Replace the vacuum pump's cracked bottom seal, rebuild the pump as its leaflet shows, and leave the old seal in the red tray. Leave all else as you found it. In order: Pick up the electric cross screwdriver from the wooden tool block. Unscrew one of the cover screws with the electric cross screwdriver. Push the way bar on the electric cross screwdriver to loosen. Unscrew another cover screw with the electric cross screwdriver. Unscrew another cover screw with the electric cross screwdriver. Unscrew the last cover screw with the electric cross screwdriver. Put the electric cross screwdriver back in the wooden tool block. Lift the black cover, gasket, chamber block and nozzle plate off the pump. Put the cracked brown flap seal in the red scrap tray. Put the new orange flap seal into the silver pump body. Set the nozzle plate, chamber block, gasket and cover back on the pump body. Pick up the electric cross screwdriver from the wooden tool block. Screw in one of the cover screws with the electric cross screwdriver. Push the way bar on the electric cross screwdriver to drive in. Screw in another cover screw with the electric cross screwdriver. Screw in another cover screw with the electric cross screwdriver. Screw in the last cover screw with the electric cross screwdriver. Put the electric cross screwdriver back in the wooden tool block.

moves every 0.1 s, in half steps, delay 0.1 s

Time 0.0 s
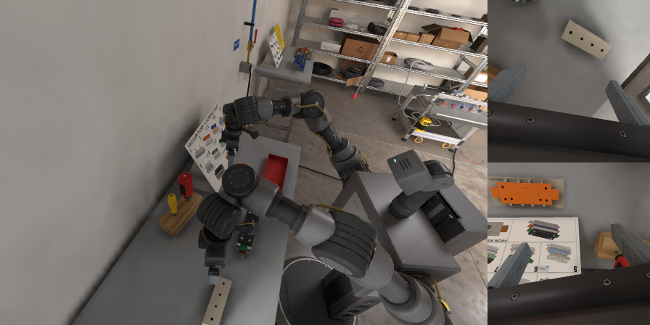C544 R504658420500600500498500400110e568594428 L498656312500600500497500400110e561599299

hold
R500498500 L500498500
R500492500e500492500 L500492500e500492500
R500482500e500482500 L500482500e500482498
R502474500e500474502 L502474500e500474498
R502466500e500468502 L502466498e500468498
R502460500e500460500 L500458500e500460500
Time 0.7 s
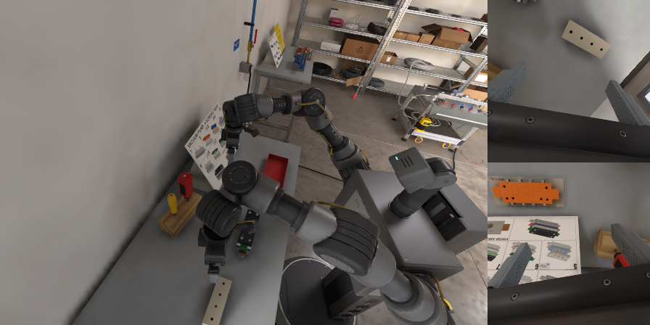C544 R504655420500600500498500400110e568591428 L498653312500600500497500400110e561596299

R500452500e499454496 L500450500e501454504
R500444500e501450492 L500444500e505450507
R500442500e501450492 L500444500e505448503
R500448500e501450496 L500448500e502450500
R500450500e500452498 L500450500e502450500
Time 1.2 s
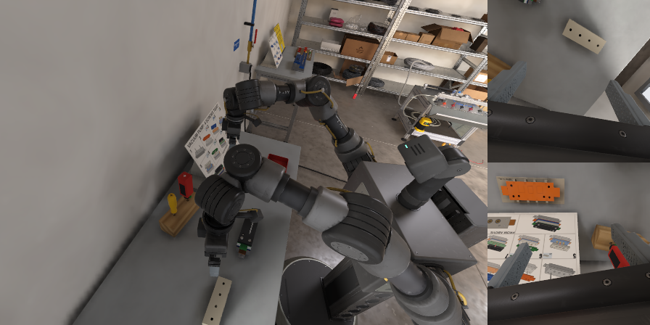C544 R504643420500600500498500400110e568580427 L498641312500600500498500400110e561584300

R500448500e500450498 L500448500e502450498
R500450500e500452500 L500450500e500450500
R500452500e500452500 L500452500e500452500
R502452500e500452500 L500452500e500452500
R500450500e502450500 L500450500e500452500
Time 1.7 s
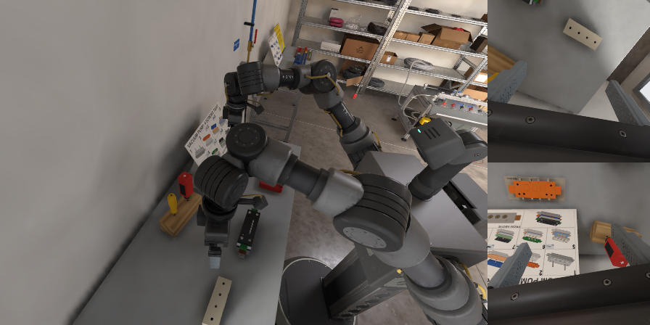C544 R504632420500600500498500400110e568567427 L498630312500600500498500400110e561572300

R500450500e502452500 L500450500e502452500
R500454500e500454502 L500454500e500454500
R500452498e500454500 L500452500e500452500
R500450500e500452498 L500450500e500452500
R500448500e502450498 L500448500e502450500
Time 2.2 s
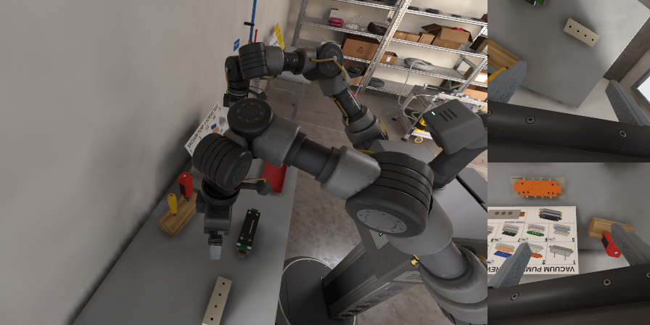C544 R504619420500600500498500400110e568555427 L498616312500600500498500400110e561560300

R502450500e502450500 L500448500e502450500
R502450500e500450500 L500450500e500450500
R500450500e500452500 L500450500e500452500
R500452500e500452502 L500452500e500452500
R500450500e502452500 L500450500e502450500
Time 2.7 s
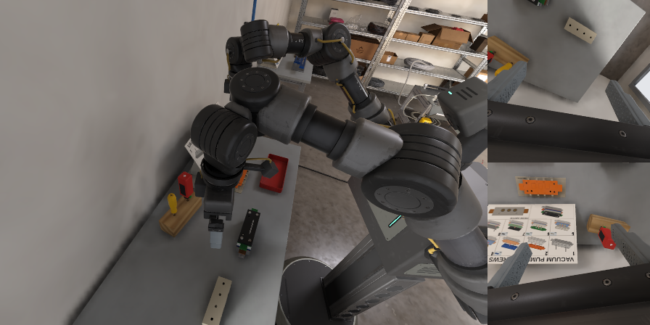C544 R504606420500600500498500400110e568543427 L498604312500600500498500400110e561547300

R500452500e500452500 L500452500e500452500
R500450500e500452500 L500450500e500452500
R502450500e502450498 L502450500e500452500
R502450500e502452500 L500450500e500452500
R500450500e500452500 L500450500e500452500
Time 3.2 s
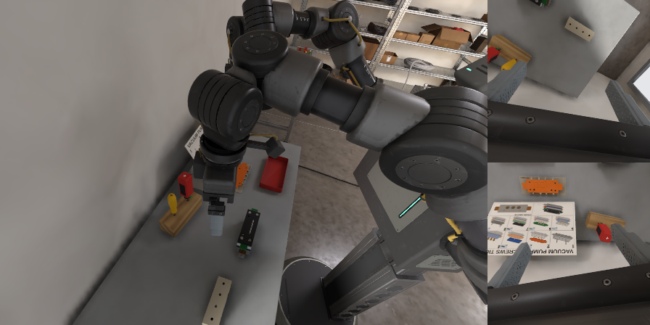C544 R504595419500600500498500400110e568530427 L498593312500600500498500400110e561535300

R500452500e500452500 L500450498e500452500
R500454500e500452502 L500454500e500454500
R502458500e501454506 L500458500e496458501
R500464500e500458510 L500466500e495460493
R500474500e499468508 L500472500e497468492
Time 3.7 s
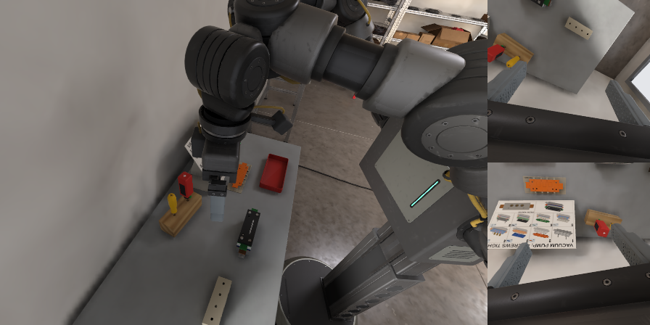C544 R504582419500600500498500400110e568518427 L498580312500600500498500400110e561523300

R500484500e499480504 L500482500e499480496
hold
R500496500
hold
hold
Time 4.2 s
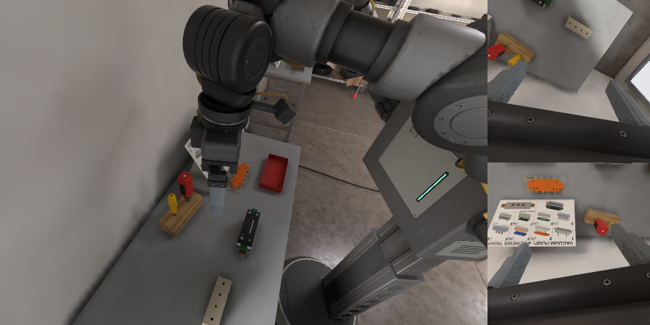C544 R504579420500600500498500400110e568514428 L498576312500600500498500400110e560519299

hold
L502498500 B500500503
B500500515
B500500533
R499498492 L501498492 B500500549
B500500558
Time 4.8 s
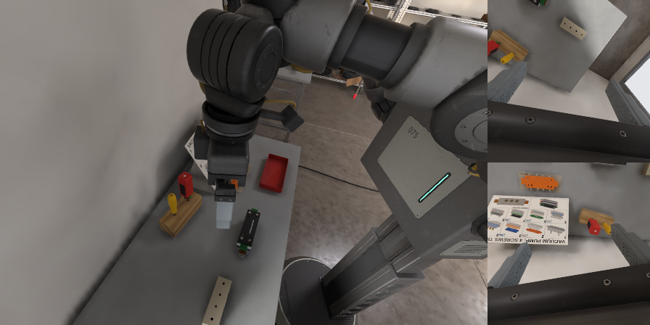C544 R500579411500600500504500400110e564514424 L501576303500600500504500400110e563519295

L501500488 B500500561
R502498494 L502500494 B500500555
B500500541
B500500523
R501500514 L500498516 B503500502
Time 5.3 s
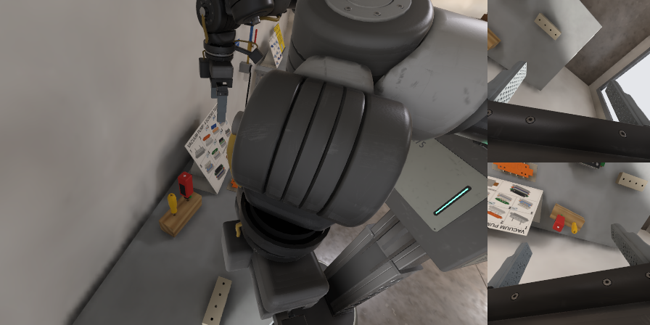C544 R491578378500600501523501403110e551514404 L513576272500600501523501403110e575519277

L496498514 B512500480
B524499461
R490506505 L488504505 B533499450
R484508505 B534498449
B529499455
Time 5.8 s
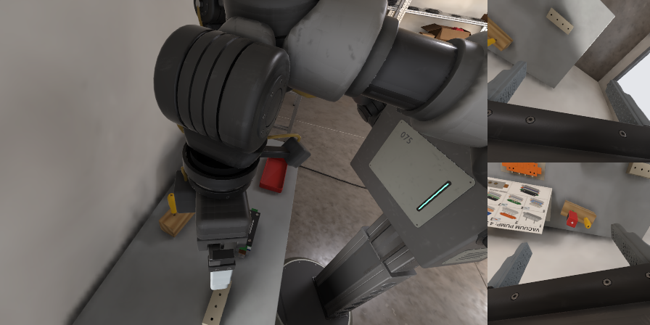C544 R485578395500600500512500401110e547514412 L495576288500600500512500401110e561519283

B520499470
hold
R525488490 L525490492
R527488488
hold
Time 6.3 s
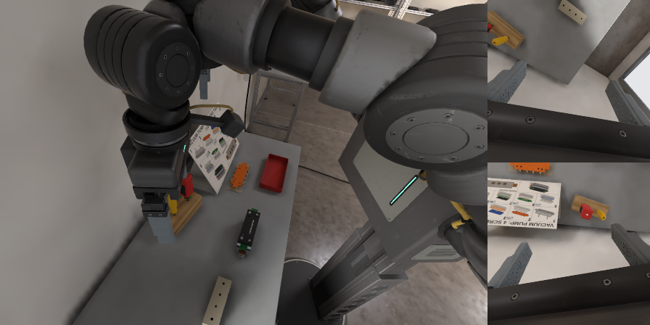C544 R480579407501600500505500400110e546513421 L481576300501600499505499400110e547518290

hold
hold
hold
hold
hold
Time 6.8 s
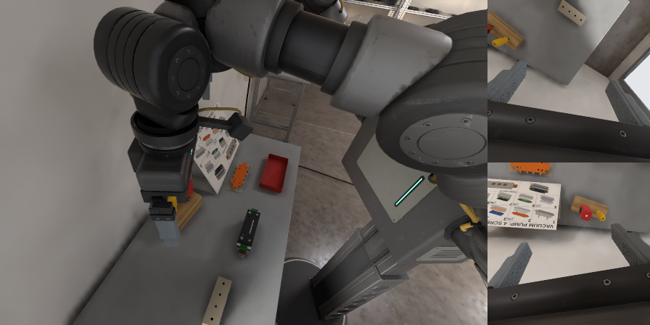C544 R480579407501600500505500400110e545514419 L482577299501600500505500400110e547519290

hold
hold
R498516496500504500460 L509516507502504504500
R488538495500508500500e493510515 L508532519505508508500e504486403
R483564487500512498500e486520521 L516544531509514513500e509494365
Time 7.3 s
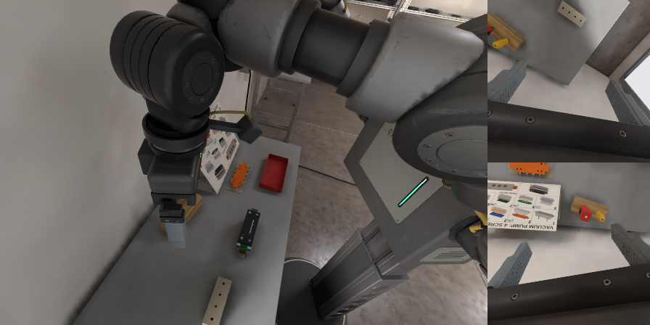C544 R483580406500600500503500400106e544514419 L486578299499600501503501400110e547518287

R486582475500516500500e474536524 L531554540514520521500e507508357
R489598469500520500500e464552525 L544560547518524529500
R487604467500522502500e458564521 L548564552518524529500
R484610471500524502500 L549566556518524529500
R480612474498524502500 L545570559518524527500
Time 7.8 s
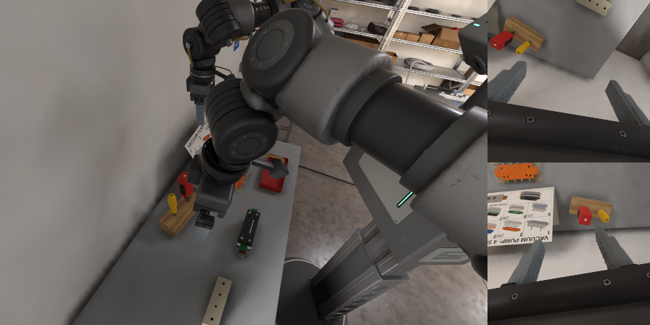C544 R479602399500600501487501401070e537524424 L494592310480597514485511402110e548521255

R480616474498524500500 L545574559518526527500
R482614471498524500500 L547574556518526527500
R483612467500524500500 L550572552518526527500
R485610467500524502500 L552570552518526527500
R485608469500522502500 L552570552518526527500e475560490
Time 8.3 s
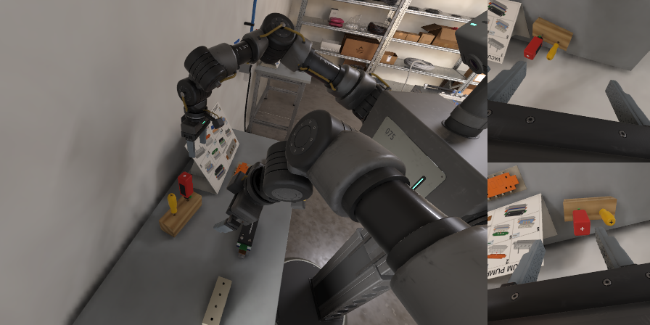C544 R474631392501600500467500406070e527544423 L505609324462586534461518410110e544534243

R484604473500522502500e474588480 L550572554516524527500
R486586479500518500500 L549570556516524527500
R489564485500512500500 L549570556516526527500
R493536491500506502500 L550568554518526527500
L552568552518526529500
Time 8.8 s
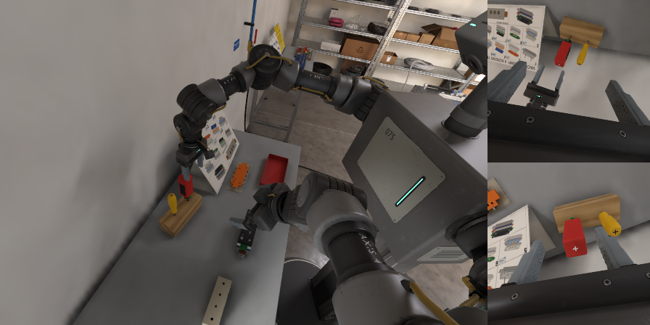C544 R471652387500600500453500412070e521562417 L517626338454570554438518423110e537552243

L552566552518524529500
R502498500 L552564552516524527500
L548560548516522525500
L546560546516522525500
L544558545516520525500
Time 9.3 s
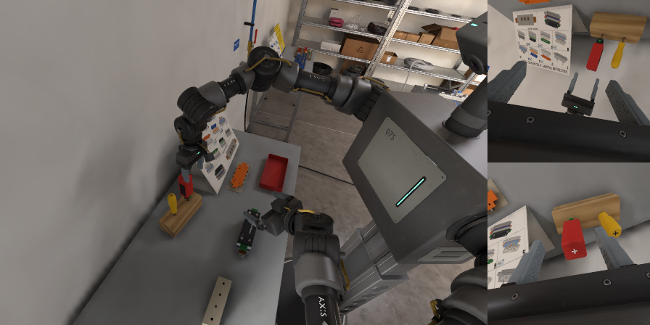C544 R471653386499600500453500412070e521564417 L529642351453551572421512440110e538598238

L548560544516522527500e622692494
L546556542516520527500e613646505
L537548537514518525500e587602509
L524532528511512517500e557560509
L511518515507506509500e529530506
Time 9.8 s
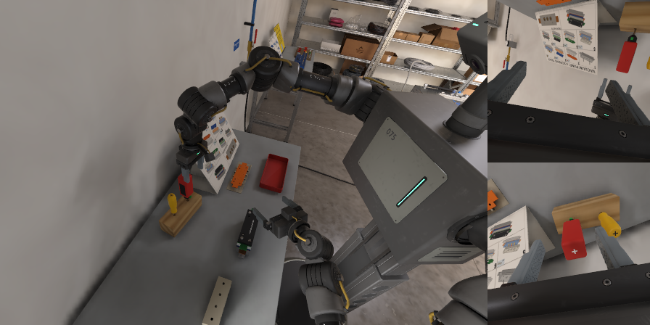C544 R471653386499600500453500412070e521564417 L540655361457533584411501455110e562639237

L504506506
hold
hold
R500500500
R489510507
R477522514498500498500e495532484
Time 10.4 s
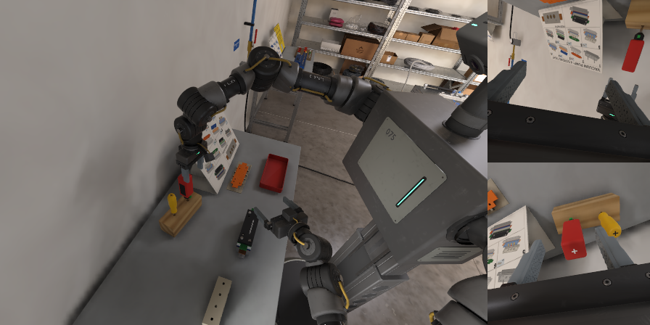C544 R471653386499600500453500412070e521564417 L541657362458531585410499456110e566643237

R469542517e492556477
R465558519498498498500
R469572517
R477576512
R486572505
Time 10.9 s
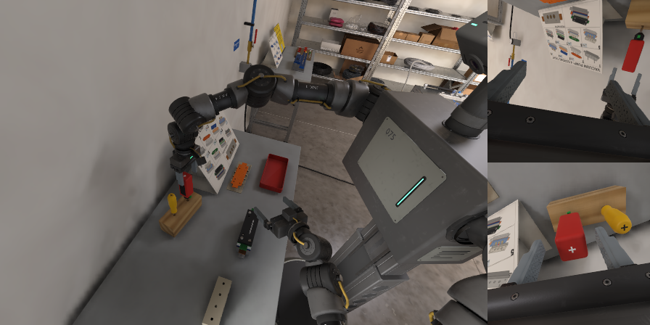C544 R464662390501600499453500412070e519576410 L541657362458531585410499456110e566643237

R492564503
R496548502
R498536502500500502460
R498520502500500500460
R500510500500500500460
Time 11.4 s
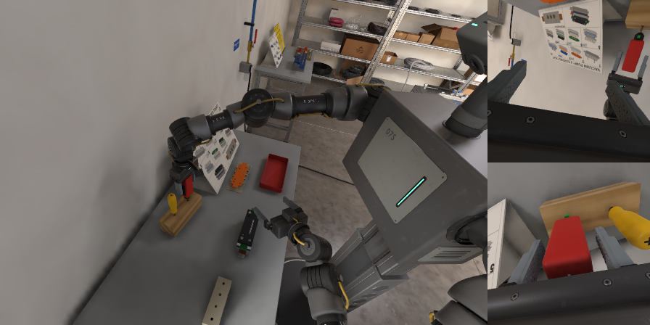C544 R462678391501600499453500411070e520589402 L541657362458531585410500456110e566643237

R500502498500500500460
R500500500500500500460
R500500500500500500490
R500500500500500500490
R500500500500500500490
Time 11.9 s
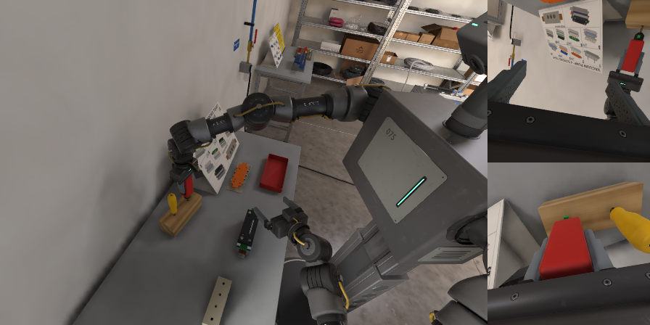C544 R462679391501600499454500411042e521591400 L541657362458531585410499456110e566643237

hold
hold
R500480500e496486506
R500456500e497468516
R500426502500500502500e493448533
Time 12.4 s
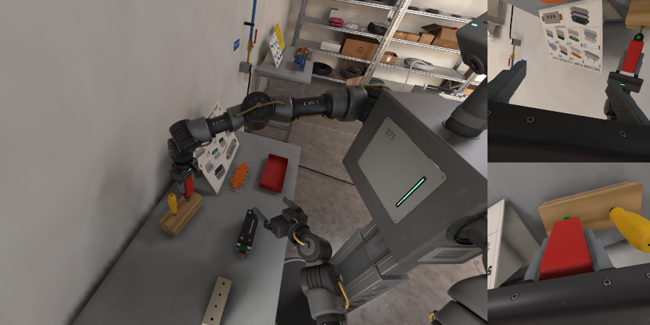C544 R462679391501600499454500411042e521590401 L541657362458531585410500456110e566643237

R502410500e495436535
R502398500e496428530
R508400499e500426528
R524414498502494500500
R544434498502484500500
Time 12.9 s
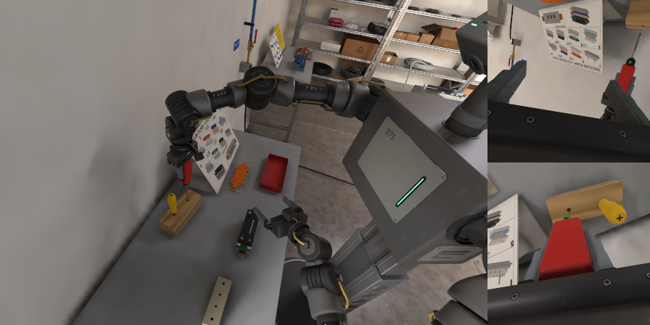C544 R462656391500600499454499411042e519575408 L541657362458531585410499456110e566643237

R570460498500472500500e514450595
R588480499498464500500e520450597
R602496496498460498500e521462583
R606498494500458498500e520476569
R606500492500458498500e519486561
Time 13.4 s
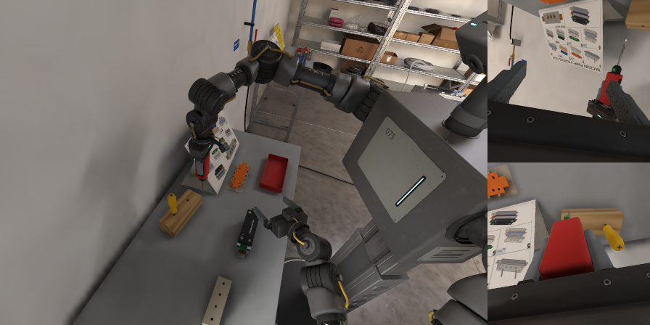C544 R481649391499600500479500402042e523562429 L541657362458531585410499456110e566643237

R604500492500460498500e518488553
R604502494500460498500e515492541
R604502492500458498500e512494529
R599500482500458498500e507492515
R596500472500458498500e502488496
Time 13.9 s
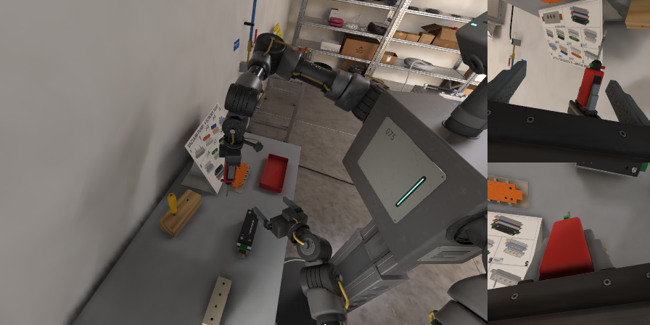C544 R506650389499600500514500401042e527559441 L541657362458531585410499456110e566643237

R593500460500458498500e496476474
R589502453500460498500e493472456 L498500500
R582500445500460498500 L493506515
R576500444500462498500 L484512531
R560498451500470498500 L478516546
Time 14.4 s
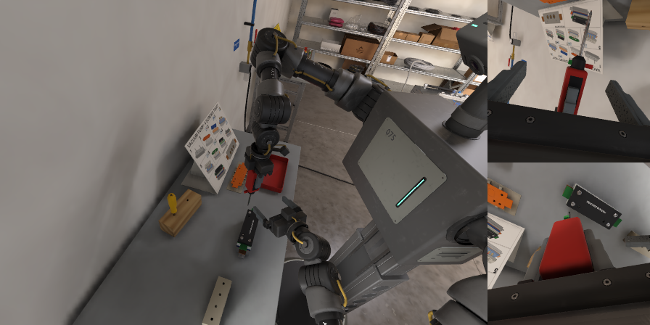C544 R528650378499600500547500412042e526555435 L540658364458531585410499456110e565644239

R541500467500478498500 L474518552
R520500480 L478516548
R509500493500496500500 L483512537
L490508521500500498500
L497502508
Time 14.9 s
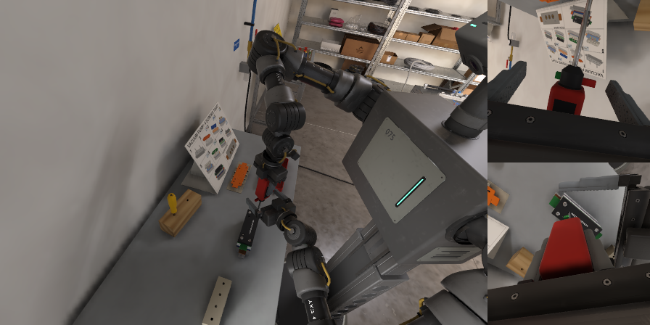C544 R535650372500600500558500419042e524555426 L534661375458531586410500456110e562646249

hold
hold
hold
L513500509
L525500516500502502500e505510516
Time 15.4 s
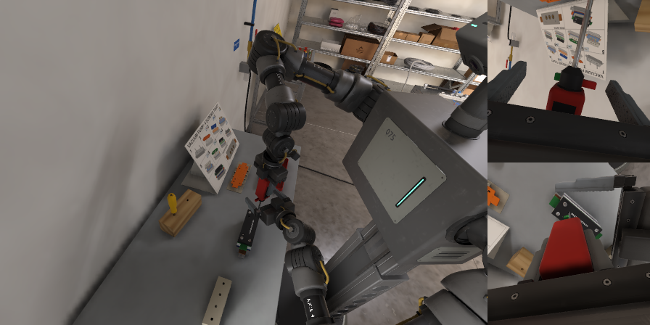C544 R535650372500600500558500419042e524555426 L534661375458531585410500456110e561646250

L532500520e508512519
L526500518
L519500513
L513500507
R498496496
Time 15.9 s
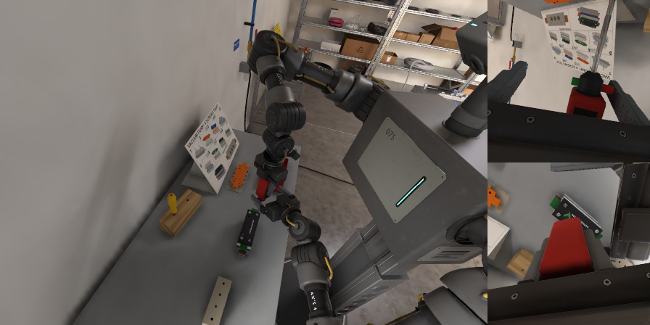C544 R536650373500600500558500419042e524555426 L540662379459531586410499457110e563649254

L504498498
L505494482
L505490459498500500500
L501494438494502498500
R500498496 L494504424488506495500
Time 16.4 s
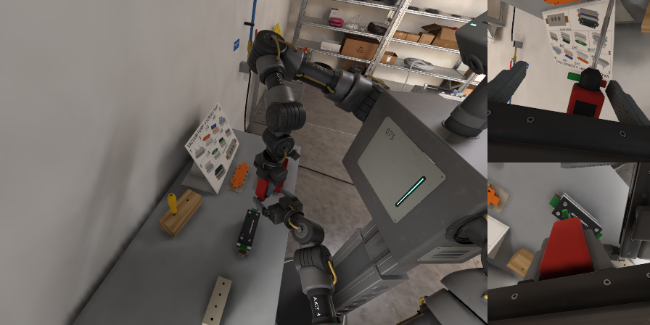C544 R535650372500600500558500419042e524554426 L541660374459531586410499457110e564648251

R497502484 L484524425477510492500
R491506469 L474540428469514490500e442406446
R486508453 L466552430465516489500e437400459
R481510441 L464556427463516489500e443402470
R483512435 L466554426463516487500
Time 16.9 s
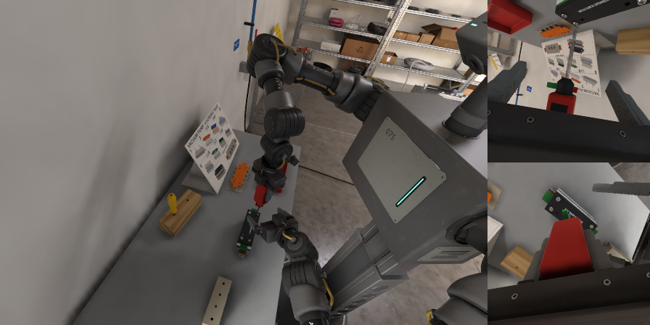C544 R533652365500600500558500419042e523556420 L536668356470552580406497467110e555631236

R485512435 L466552426463516487500
R485510437 L466552426463516489500
R483510441 L468550430463516489500
R486508451e500506454 L473540442469512490500
R489506463e501502466 L481528457477508492500
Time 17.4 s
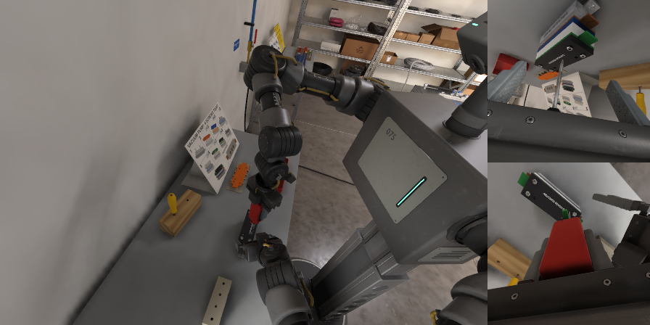C544 R529655350500600500558500419042e521559405 L528681338486576564402499480110e545613234

Re503498482 L492514477488504497500
R500498494 L497504492
L502500500498502500500
hold
hold
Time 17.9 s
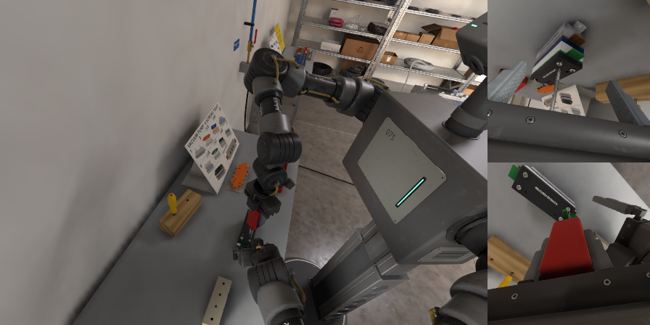C544 R528656346500600500558500419042e522560401 L526684334490581558401500483110e543610235

hold
R502502502
R504506504
R502510504
R500512502
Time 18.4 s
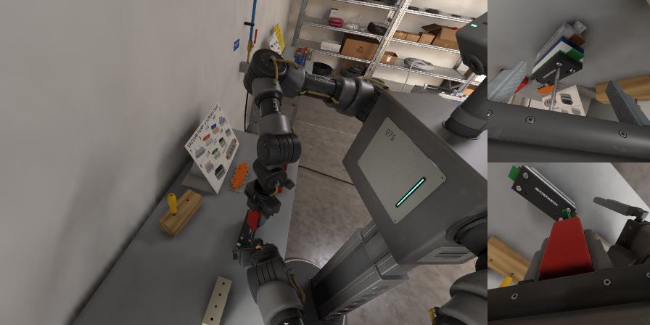C544 R528657346500600500558500419042e521560401 L526684334490581558401500483110e543609235

R500518500
R502522500
R500516500
R500518500
hold
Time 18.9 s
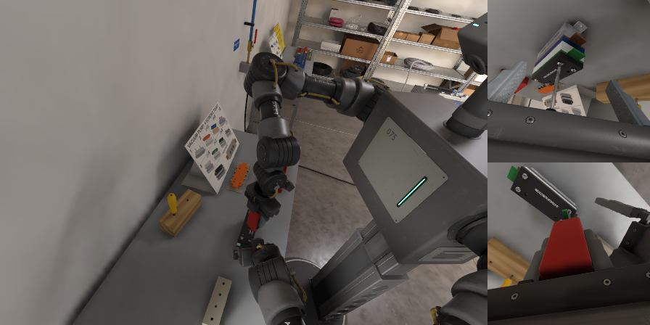C544 R528659347499600500558501419042e521562400 L526684334490581558401499483110e543609235

hold
hold
hold
hold
R498518500
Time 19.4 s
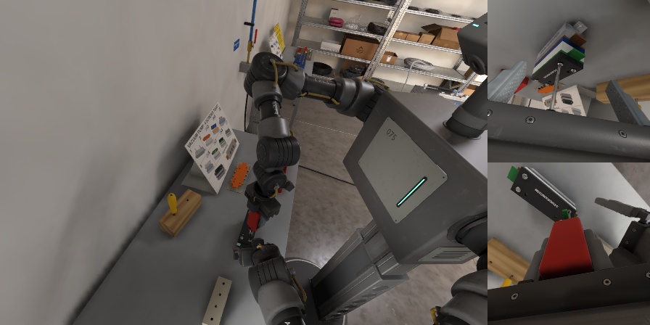C544 R528659347500600500558501419042e521562400 L526684334490581558401500483110e543609235

hold
R498518500
hold
R498518500
hold
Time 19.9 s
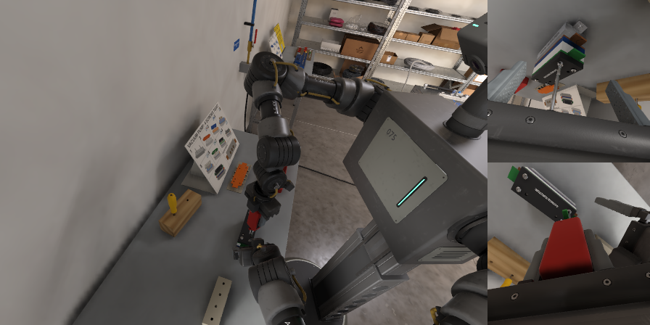C544 R528658347500600501558501419042e521562400 L526684334490581558401499483110e543609235

R498518500
R498518500
R498518500
hold
R500518500
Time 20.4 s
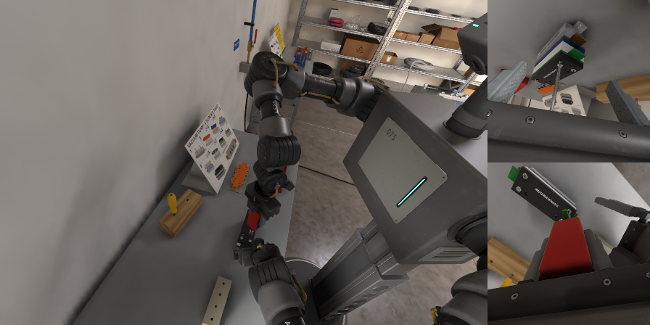C544 R528658347499600500558501419042e521562400 L526684334490581558401499483110e543609235

R498518500
R498518500
R498518500
hold
R498518500
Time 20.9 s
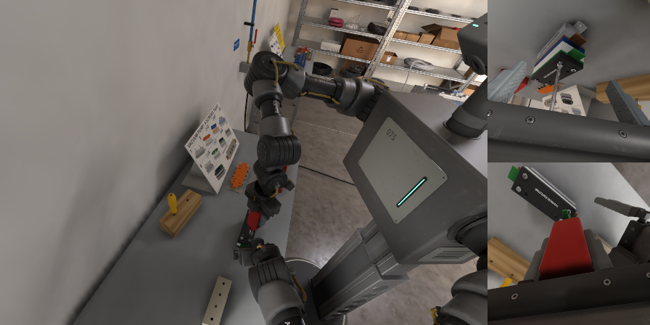C544 R528658347500600500558501419042e521562400 L526684334490581558401500483110e543609235

R498516500
hold
hold
hold
hold
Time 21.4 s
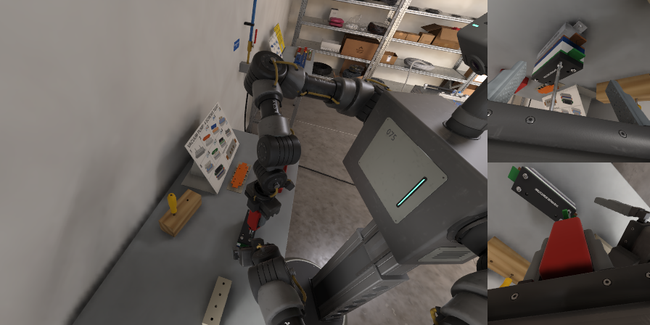C544 R528658347500600501558501419042e521562401 L526684334490581558401500483110e543609235

hold
hold
hold
hold
R500498500
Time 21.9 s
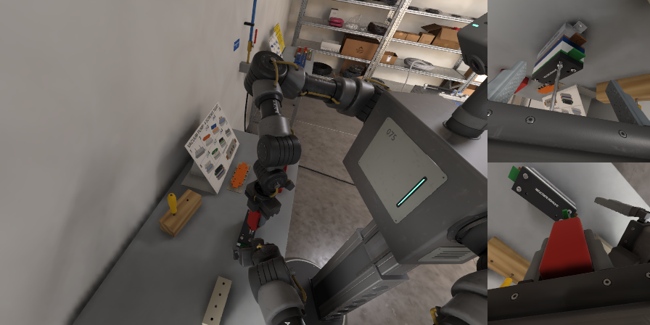C544 R528658347499600500558501419042e521562400 L526684334490581558401500483110e543609235

R496482502
R477480508
R459486513
R461500513
R473508508
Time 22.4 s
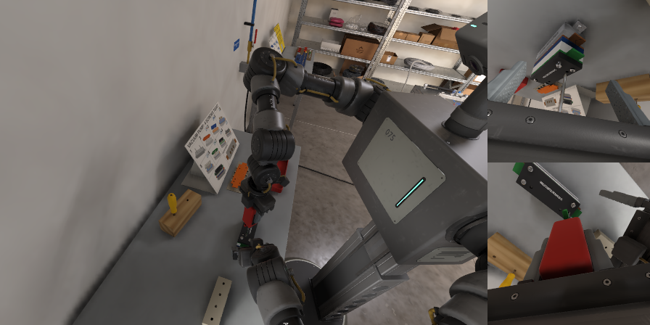C544 R523655348500600500558500419042e521560403 L526684334490581558401500483110e543609235

R486514503e498504502
R496514500e498506500
R502518500e498510498
R502522500e498516496
R500518500e498514498
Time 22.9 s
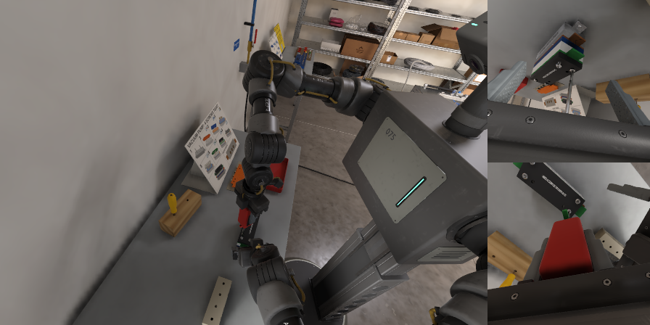C544 R520659349500600500558500419042e521562404 L526684334490581558401500483110e543609235

Re498514500
hold
R498518500
hold
R500516500
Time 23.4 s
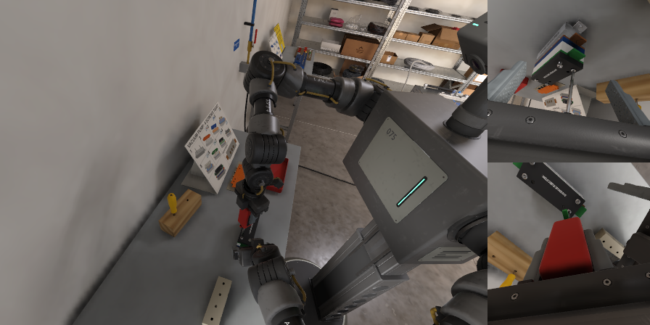C544 R521659349500600500558500419042e521563403 L526684334490581558401500483110e543609235

hold
hold
R498516500
hold
hold
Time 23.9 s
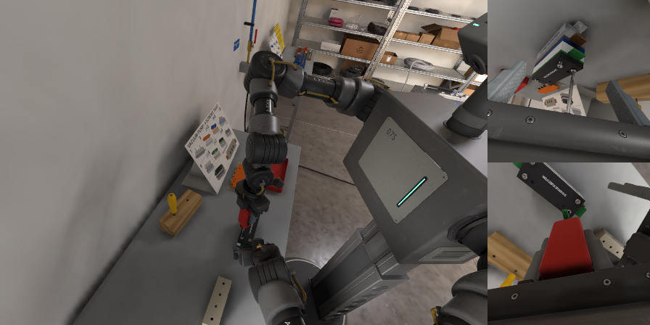C544 R521659349500600500558501419042e521562403 L526684334490581558401500483110e543609235

R500516500
hold
R498516500
R498516500
hold
